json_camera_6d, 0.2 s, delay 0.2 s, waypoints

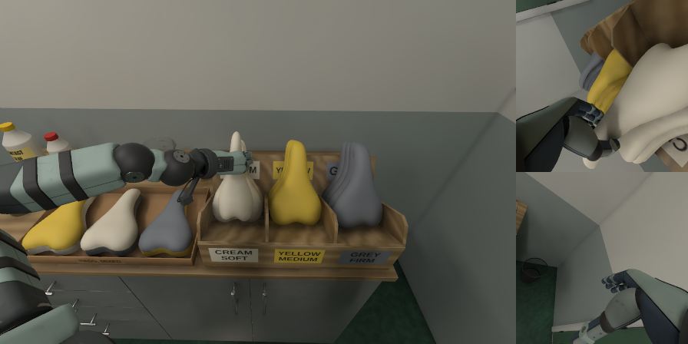R 532 78 224, 1 75 66, 74 -45 50, 81, tips 13 -10 103, 18 89 104, 3 90 105, -11 90 102. L -59 -27 620, 2 -21 98, -100 -6 1, 29, tips 12 -18 104, 17 -60 106, 4 -59 105, -10 -58 102. Base. Head 23 41. Camera 1548, 0 -75 -66
{"right": {"position": [0.532, 0.078, 0.224], "rotation": [-0.675, -0.480, 0.560, 0.738, -0.451, 0.502], "gripper": 0.081, "thumb": [0.013, -0.010, 0.103], "index": [0.018, 0.089, 0.104], "middle": [0.003, 0.090, 0.105], "ring": [-0.011, 0.090, 0.102]}, "left": {"position": [-0.059, -0.027, 0.620], "rotation": [-0.055, 0.976, 0.212, -0.998, -0.057, 0.005], "gripper": 0.029, "thumb": [0.012, -0.018, 0.104], "index": [0.017, -0.060, 0.106], "middle": [0.004, -0.059, 0.105], "ring": [-0.010, -0.058, 0.102]}, "base": [0.000, 0.000, 0.000], "head": [0.400, 0.716]}

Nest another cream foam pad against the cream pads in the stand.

{"right": {"position": [0.533, 0.079, 0.224], "rotation": [-0.676, -0.480, 0.559, 0.737, -0.451, 0.504], "gripper": 0.081, "thumb": [0.013, -0.010, 0.103], "index": [0.018, 0.089, 0.104], "middle": [0.003, 0.090, 0.105], "ring": [-0.011, 0.090, 0.102]}, "left": {"position": [-0.058, -0.010, 0.651], "rotation": [-0.056, 0.975, 0.216, -0.998, -0.058, 0.003], "gripper": 0.013, "thumb": [0.012, -0.035, 0.100], "index": [0.017, -0.049, 0.103], "middle": [0.004, -0.052, 0.103], "ring": [-0.010, -0.057, 0.101]}, "base": [0.000, 0.000, 0.000], "head": [0.399, 0.716]}
